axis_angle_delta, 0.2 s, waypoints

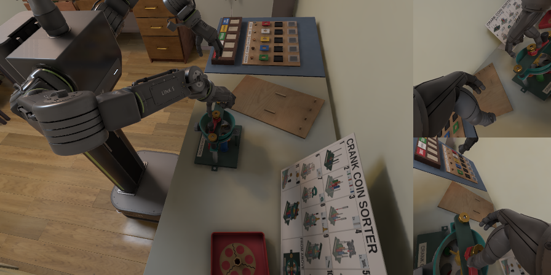R 521 -29 1005, 0 0 -100, 74 67 0, 63, tips 10 -1 104, 20 74 106, 5 75 106, -9 34 55, -18 33 50. L 455 160 1080, 0 0 -100, -99 17 0, 49, tips 13 -8 104, 20 -70 105, 6 -70 105, -8 -34 55, -18 -32 50. Base. Camera 629 -542 1556, -19 57 -80, 98 19 -10

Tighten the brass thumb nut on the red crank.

right position: -0.5 -0.2 -0.1; rotation: -0.32 0.67 -0.67 0.1; gripper: 5.9; thumb: 0.6 0.4 0.0; index: 0.0 0.0 0.0; middle: 0.0 0.0 0.0; ring: 0.0 0.0 0.0; little: 0.0 0.0 0.0
left position: 0.1 0.2 -0.1; rotation: -0.86 0.51 0.03 0.1; thumb: 0.0 0.0 0.0; index: 0.0 0.0 0.0; middle: 0.0 0.0 0.0; ring: 0.0 0.0 -0.1; little: 0.1 0.0 0.0
base: 0.0 0.0 0.0
